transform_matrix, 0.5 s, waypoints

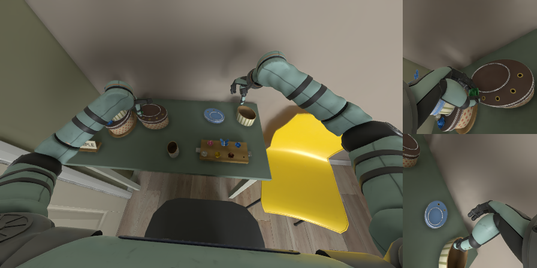R 582 -114 172, 1 0 -100, 90 43 0, 60, tips 13 3 105, 18 75 105, 3 76 105. L 527 321 107, 0 0 -100, -88 -48 0, 17, tips 13 -24 104, 20 -54 105, 5 -55 105. Base. Head 4 51. Camera 127 6 569, 54 4 -84, 7 -100 -1
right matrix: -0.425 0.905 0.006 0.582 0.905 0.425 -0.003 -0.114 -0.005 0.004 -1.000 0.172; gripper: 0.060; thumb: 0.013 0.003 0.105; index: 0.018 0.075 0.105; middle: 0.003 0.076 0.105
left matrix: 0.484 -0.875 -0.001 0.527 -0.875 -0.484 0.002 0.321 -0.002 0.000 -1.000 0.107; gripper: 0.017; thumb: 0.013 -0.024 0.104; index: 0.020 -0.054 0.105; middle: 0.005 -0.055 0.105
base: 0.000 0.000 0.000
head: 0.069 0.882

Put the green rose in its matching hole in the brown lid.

right gripper: 0.061; thumb: 0.014 0.003 0.105; index: 0.017 0.075 0.105; middle: 0.004 0.075 0.105
left matrix: 0.484 -0.875 -0.001 0.526 -0.875 -0.484 0.002 0.319 -0.003 0.000 -1.000 0.107; gripper: 0.002; thumb: 0.013 -0.032 0.102; index: 0.019 -0.051 0.104; middle: 0.005 -0.050 0.104
